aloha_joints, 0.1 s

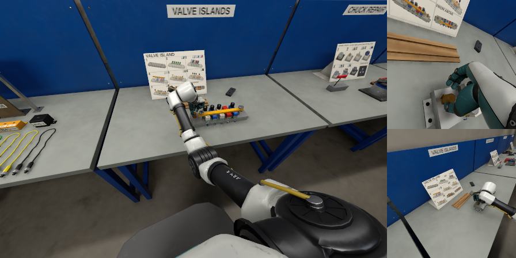R joints 47 -3 68 -31 -88 46, 633 -281 64, -1 0 -100, 64 -77 0, 33, tips 8 18 125, 24 66 125, 6 66 125, -10 40 66, -21 39 60. Torso joints 332. Base. Head -23 46. Camera 86 -35 571, 61 -27 -74, -39 -92 2
[0.820, -0.061, 1.182, -0.542, -1.531, 0.808, 0.34, 0.008, 0.018, 0.125, 0.024, 0.066, 0.125, 0.006, 0.066, 0.125, -0.010, 0.040, 0.066, -0.021, 0.039, 0.060, 0.332, 0.000, 0.000, 0.000, -0.402, 0.795]

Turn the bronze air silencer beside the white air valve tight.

[0.799, -0.098, 1.216, -0.576, -1.543, 0.816, 0.21, 0.019, 0.031, 0.124, 0.024, 0.066, 0.125, 0.007, 0.066, 0.126, -0.010, 0.040, 0.067, -0.021, 0.039, 0.060, 0.332, 0.001, 0.000, 0.001, -0.401, 0.795]
